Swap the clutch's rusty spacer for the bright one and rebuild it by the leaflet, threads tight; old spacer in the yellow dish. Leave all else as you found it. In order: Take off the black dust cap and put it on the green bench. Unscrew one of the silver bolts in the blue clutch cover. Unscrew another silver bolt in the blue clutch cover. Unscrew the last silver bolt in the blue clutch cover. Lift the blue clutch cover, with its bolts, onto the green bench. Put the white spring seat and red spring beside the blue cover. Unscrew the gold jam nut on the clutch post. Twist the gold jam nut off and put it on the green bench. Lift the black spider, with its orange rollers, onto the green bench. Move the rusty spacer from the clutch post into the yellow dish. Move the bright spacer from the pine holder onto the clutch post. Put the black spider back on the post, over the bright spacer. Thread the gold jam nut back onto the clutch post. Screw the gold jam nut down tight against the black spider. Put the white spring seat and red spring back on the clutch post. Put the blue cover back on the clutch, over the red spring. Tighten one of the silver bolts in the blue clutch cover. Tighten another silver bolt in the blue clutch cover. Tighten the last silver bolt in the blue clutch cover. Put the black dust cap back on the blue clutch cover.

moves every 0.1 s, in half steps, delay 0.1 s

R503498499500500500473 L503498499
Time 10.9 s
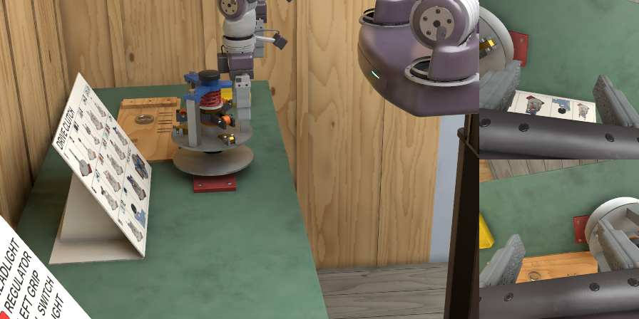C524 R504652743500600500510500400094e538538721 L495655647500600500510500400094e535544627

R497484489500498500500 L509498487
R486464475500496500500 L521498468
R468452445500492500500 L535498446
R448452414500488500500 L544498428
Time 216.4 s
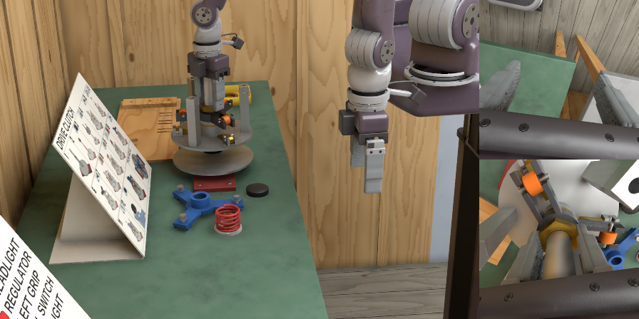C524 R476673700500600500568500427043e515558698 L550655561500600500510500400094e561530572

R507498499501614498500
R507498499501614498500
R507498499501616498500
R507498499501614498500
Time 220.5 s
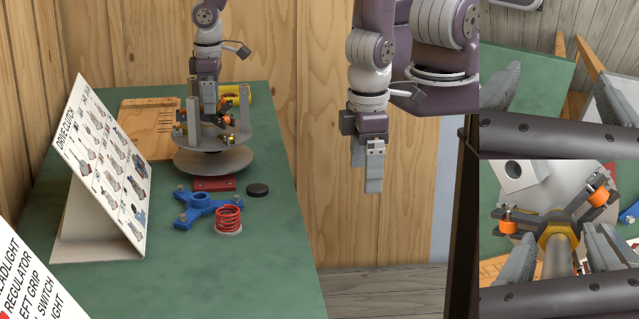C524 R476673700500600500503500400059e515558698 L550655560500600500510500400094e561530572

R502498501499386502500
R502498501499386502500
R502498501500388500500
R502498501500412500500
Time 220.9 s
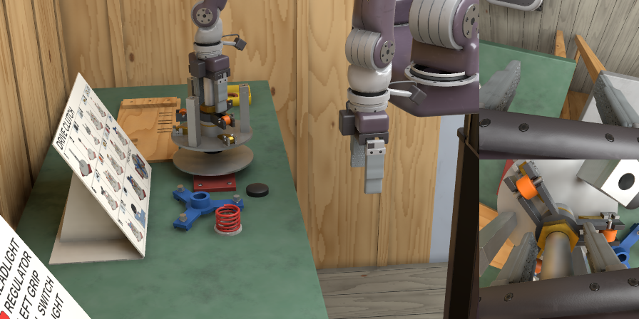C524 R476673700500600500577500436059e515558698 L550655560500600500510500400094e561530572

R503498499500456500500
R502498501500490500460
R502498501500500500460
R502498501500502500460
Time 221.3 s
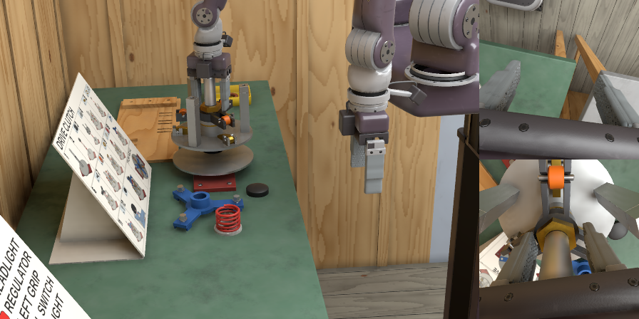C524 R476673700500600500596500471044e515558698 L550655560500600500510500400094e561530572

R507500499500502500490
R507500499500526500490
R507500499500570500490
R507500499500602500500
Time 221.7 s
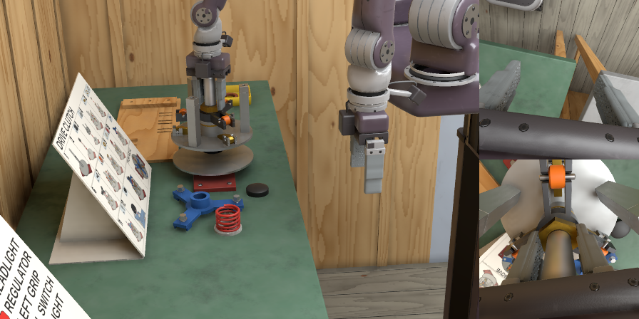C524 R476673700500600500591500458043e515558698 L550655561500600500510500400094e561530572

R507500499501612498500
R507500499501614498500
R507500499500614500500
R507500499501616498500
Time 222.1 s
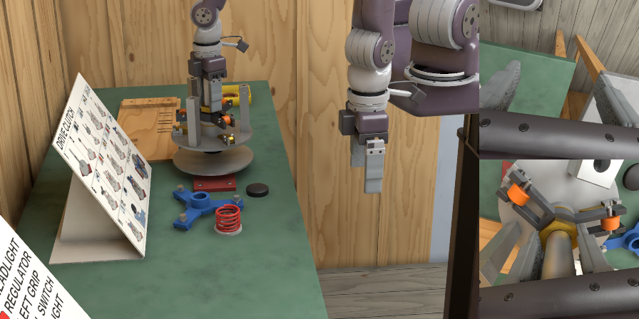C524 R476673700500600500542500409043e515558698 L550655561500600500510500400094e561530572

R507500499501616498500
R507500499501614498500
R508500497501614498500
R508500497501614498500
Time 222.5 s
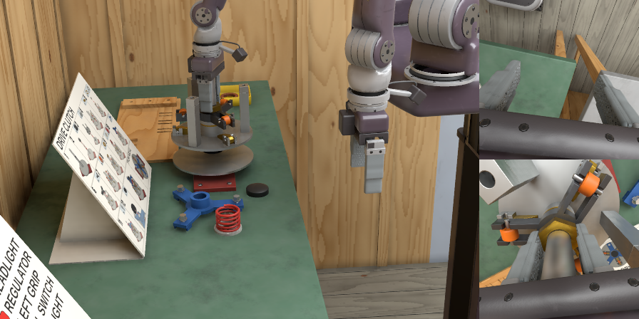C524 R476673700500600500460500408043e515558698 L550655561500600500510500400094e561530572

R508500497501616498500
R508500497501614498500
R506500497501614498500
R506500497501616498500
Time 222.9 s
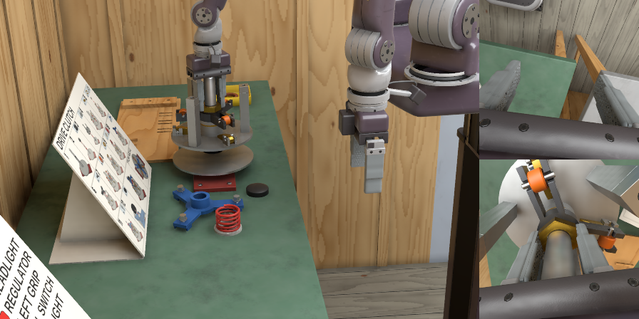C524 R476673700499600500405499468043e515558698 L550655561500600500510500400094e561530572

R506500497501616498500
R506500497501614498500
R506500497501614498500
R506500497501614498500
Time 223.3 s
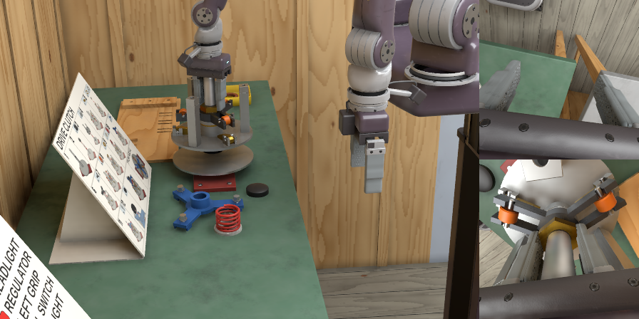C524 R476673700499600500413499549043e515558698 L550655561500600500510500400094e561530572

R505500498501616498500
R505500498499590497500
R505500498499544497500
R505500498499514497500
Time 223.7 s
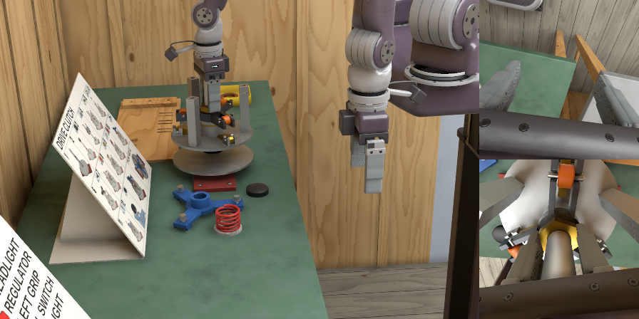C524 R476673700499600500472500596043e515558698 L550655561500600500510500400094e561530572

hold
hold
R505500498499500497516
hold
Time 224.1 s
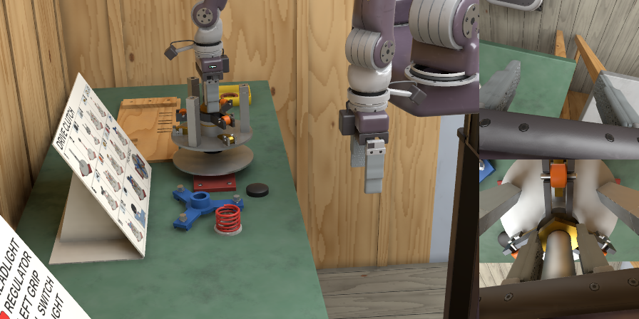C524 R476673700499600500477500597043e515558698 L550655561500600500510500400094e561530572

hold
R500498500500502500500
R502498501500476500500
R502498501500428500500
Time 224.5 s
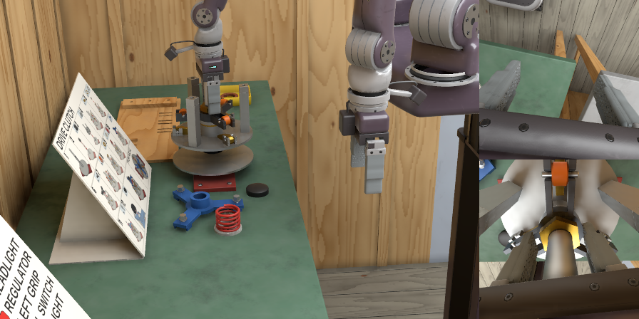C524 R476674700500600500477500597059e515559698 L550655560500600500510500400094e561530572

R502498501498394499500
R502498501498384499500
R502498501497382501500
R503498499499382502500
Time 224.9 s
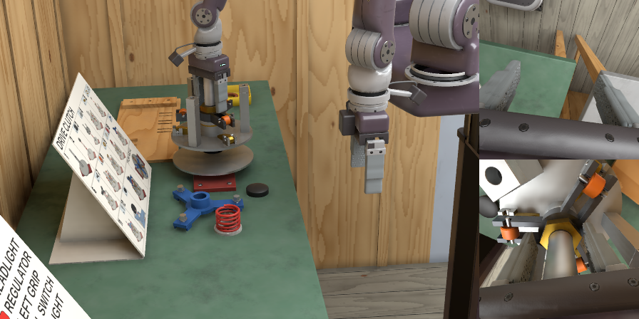C524 R476674700501600500422500562059e515559698 L550655560500600500510500400094e561530572

R503498499499382502500
R502498501498382499500
R502500501498382499500
R502500501500384500500
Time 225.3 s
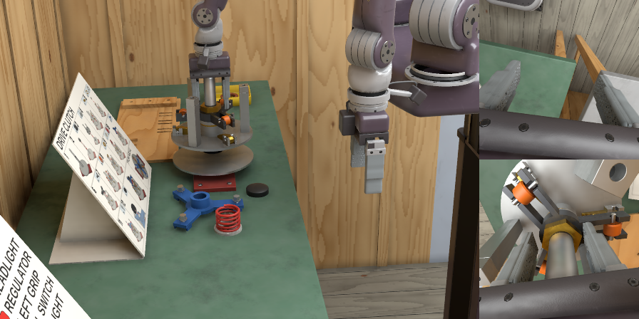C524 R476674700500600500405500469059e515559698 L550655560500600500510500400094e561530572

R502498501500384500500
R502498501500382500500
R502498501497382501500
R502498501498384499500
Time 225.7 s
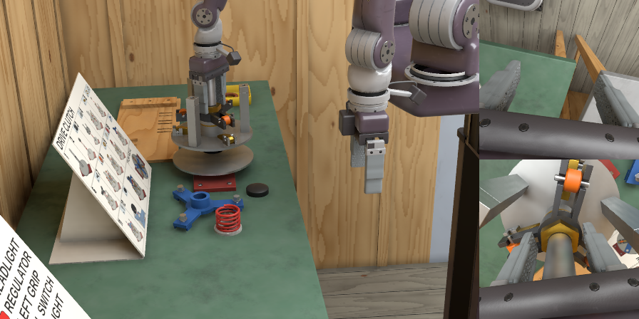C524 R476674700500600500462500407059e515559698 L550655560500600500510500400094e561530572

R502498501500382500500
R502498501500382500500
R502498501500382500500
R502498501497382501500
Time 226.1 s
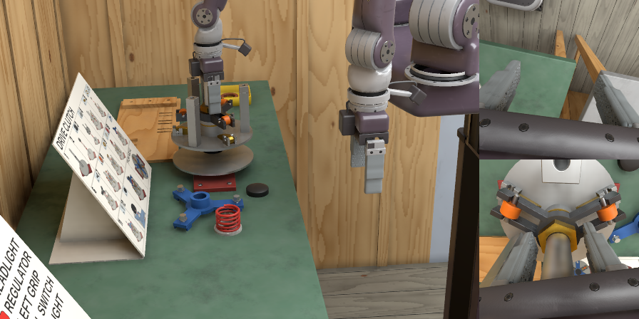C524 R476674700500600500537500407059e515559698 L550655560500600500510500400094e561530572

R503500499497382501500
R502500501500382500500
R502498501500382500500
R502498501500384500500
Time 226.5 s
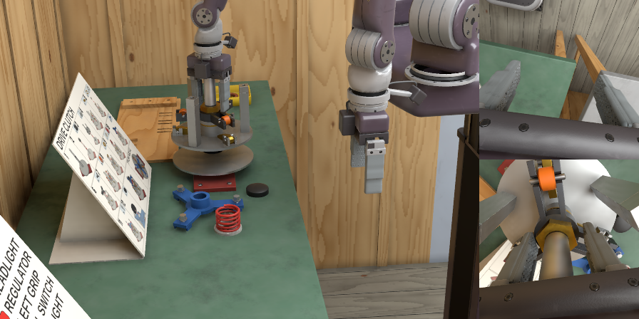C524 R476674700500600500598500480059e515559698 L550655560500600500510500400094e561530572

R502498501499384502500
R502498501499382502500
R502498501500408500500
R503498499500456500500
